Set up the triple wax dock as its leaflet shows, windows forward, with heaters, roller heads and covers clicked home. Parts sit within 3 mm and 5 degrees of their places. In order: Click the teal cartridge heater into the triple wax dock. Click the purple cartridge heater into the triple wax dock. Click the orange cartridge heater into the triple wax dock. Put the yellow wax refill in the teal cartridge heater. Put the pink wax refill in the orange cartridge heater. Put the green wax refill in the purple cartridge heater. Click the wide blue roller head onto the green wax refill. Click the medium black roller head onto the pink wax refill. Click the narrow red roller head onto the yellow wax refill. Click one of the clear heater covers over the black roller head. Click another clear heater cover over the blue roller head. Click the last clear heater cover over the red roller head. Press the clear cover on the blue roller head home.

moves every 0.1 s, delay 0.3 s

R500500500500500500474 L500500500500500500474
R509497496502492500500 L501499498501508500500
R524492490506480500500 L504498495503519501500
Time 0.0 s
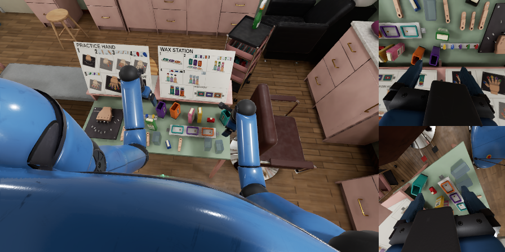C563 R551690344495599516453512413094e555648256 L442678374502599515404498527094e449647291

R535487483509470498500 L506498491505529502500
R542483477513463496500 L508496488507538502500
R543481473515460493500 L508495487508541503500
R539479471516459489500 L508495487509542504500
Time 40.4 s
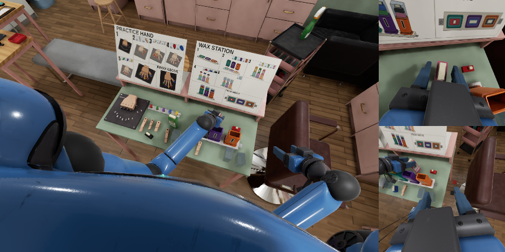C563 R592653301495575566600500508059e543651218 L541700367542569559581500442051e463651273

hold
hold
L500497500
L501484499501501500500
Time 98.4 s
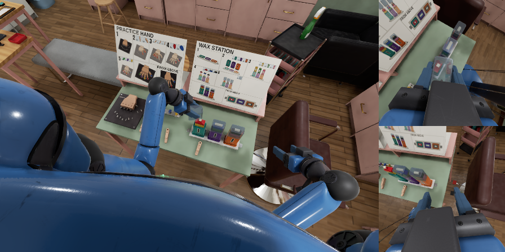C563 R593654301495574567600500507059e543651218 L510661349564577500500500400045e456651276

L504525501500505500500
L501516500
L500504499501500500500
L499500500
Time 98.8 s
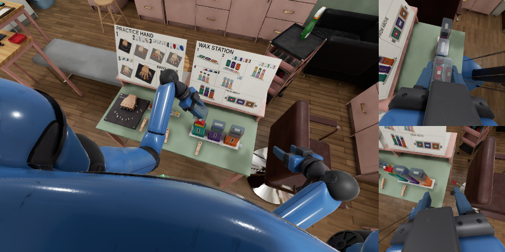C563 R592654301495574567600500507059e543651217 L516667349561577480470499405045e460648288

L500500500500500500500
L500501500
L500506500
L500512500499500499500
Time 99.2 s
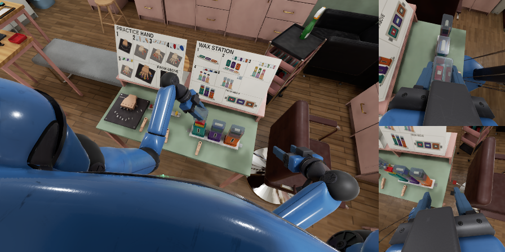C563 R593654302495574567600500507059e543651218 L516670350561577481470500405045e460648287

L501520500
L500526500
L500525500
L500521500
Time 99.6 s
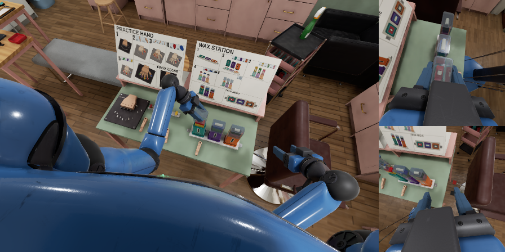C563 R593654302495574567600500507059e543651218 L516674350562576480470499405045e460648287

L500515500
L500511500
L499510500
L499510499
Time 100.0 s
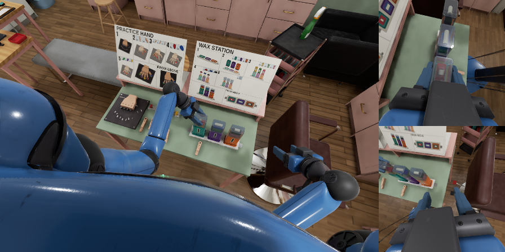C563 R593654301495574567600500507059e543651218 L516684350562576480470499405045e459649285

L499511499
L500514499
hold
hold
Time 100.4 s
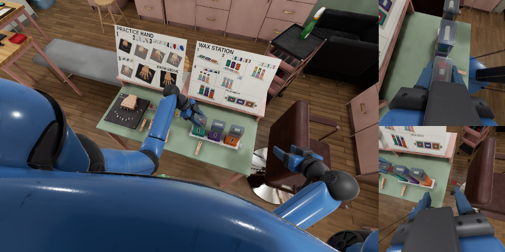C563 R593654302495574567600500507059e543651218 L516687350562576480470500405045e459649285

L500507500
L500502500
L500501500
hold
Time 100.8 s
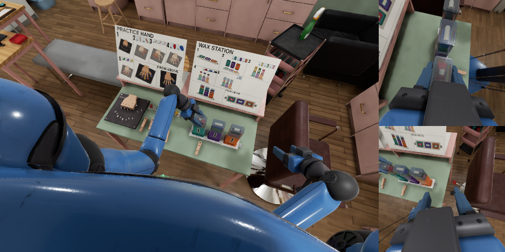C563 R593654302495574567600500507059e543651219 L516688351562576480469500405045e459649286

hold
hold
L499501500499500500517
hold
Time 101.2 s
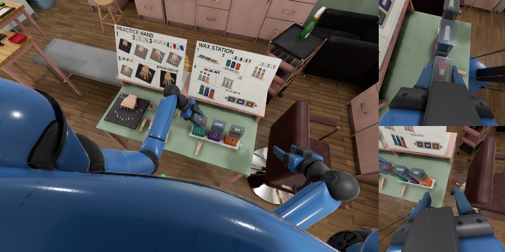C563 R593654302495574567600500507059e543651218 L516687350562576480469500405045e459649285

hold
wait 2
L500499500
L502498499
L509491497
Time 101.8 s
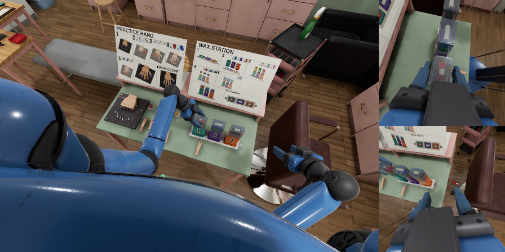C563 R593654302495574567600500507059e543651218 L516688350562576480470500405062e459649285

L517485495
L525486492
L530491490
L532498489
